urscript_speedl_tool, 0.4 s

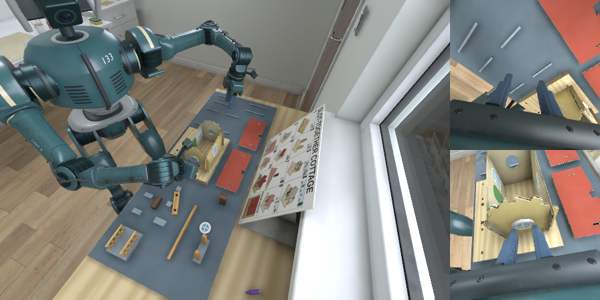R -91 592 435, 27 70 66, 93 0 -38, 26. L 45 543 740, -17 98 -4, 21 0 -98, 44. Base. Camera 679, 4 76 65, 100 -5 0

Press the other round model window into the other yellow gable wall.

speedl(in_tool([0.008, -0.001, 0.008, 0.00, 0.00, 0.00]), a=5) # right
rq_move(196) # right
speedl(in_tool([0.000, 0.000, 0.000, 0.00, 0.00, 0.00]), a=5) # left
rq_move(154) # left
set_base([0.000, 0.000, 0.000])
